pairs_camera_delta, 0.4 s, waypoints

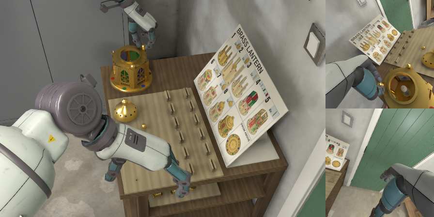R -35 143 779, -2 66 75, 99 11 -7, 119, tips 21 -14 152, 30 130 154, 6 130 155. L -74 -249 1503, -2 65 76, -94 -28 21, 2, tips 22 -42 153, 24 -74 154, 9 -54 81. Base. Camera 1109, 2 -66 -75

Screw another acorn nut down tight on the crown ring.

R: position x=+0 y=+0 z=+0 thumb thumb_x=+0 thumb_y=+0 thumb_z=+0 middle middle_x=+0 middle_y=+0 middle_z=+0 | L: position x=+2 y=-1 z=+0 rotation rx=-1.0 ry=+13.3 rz=+15.4 grip=-2 thumb thumb_x=+0 thumb_y=-12 thumb_z=-4 index index_x=+2 index_y=+11 index_z=-3 middle middle_x=+0 middle_y=+0 middle_z=-1 | base forward=+0 left=+0 turn_left=+0.0
